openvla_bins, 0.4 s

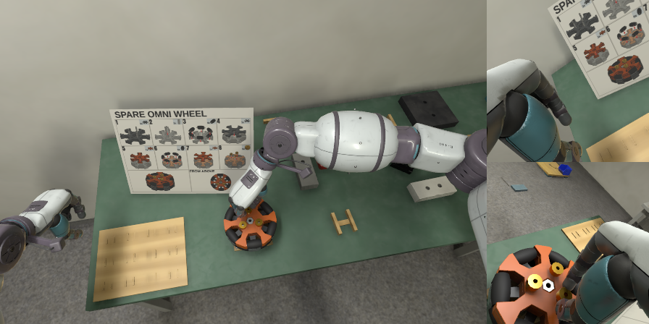R 13 133 846, 0 52 85, -78 54 -33, 6, tips 22 40 153, 24 76 155, 9 56 79. L -416 153 735, 3 50 86, 13 85 -50, 14, tips 21 -34 153, 23 -82 155, 8 -54 93. Base. Camera 1687, -3 -51 -86

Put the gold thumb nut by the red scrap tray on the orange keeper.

128 129 130 128 128 128 0 128 128 128 128 128 128 128 128 128 128 128 128 128 128 128 30 128 128 128 128 128 128 128 128 128 128 128 128
